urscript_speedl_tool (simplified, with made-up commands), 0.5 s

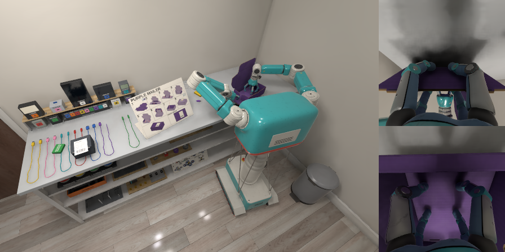R 548 958 1337, 0 100 0, -13 0 -99, 70, tips 0 -42 123, 43 0 123, 0 42 123, -41 0 123. L 366 930 1174, 52 75 41, -85 47 22, 37, tips 0 25 123, 25 0 123, 0 -25 123, -25 0 123. Base. Camera 973, 0 73 69, 100 0 0

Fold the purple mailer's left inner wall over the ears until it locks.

right: speedl(in_tool([0.000, 0.000, 0.000, 0.00, 0.00, 0.00]), a=5)
right: rq_move(95)
right: set_thumb([0.000, 0.000, 0.000])
right: set_index([-0.002, 0.000, 0.000])
right: set_middle([0.000, 0.000, 0.000])
right: set_ring([0.000, 0.000, 0.000])
left: speedl(in_tool([-0.074, -0.072, -0.018, -0.27, 0.27, -0.01]), a=5)
left: rq_move(182)
left: set_thumb([0.000, 0.000, 0.000])
left: set_index([0.000, 0.000, 0.000])
left: set_middle([0.000, 0.000, 0.000])
left: set_ring([0.000, 0.000, 0.000])
set_base([0.000, 0.000, 0.000])
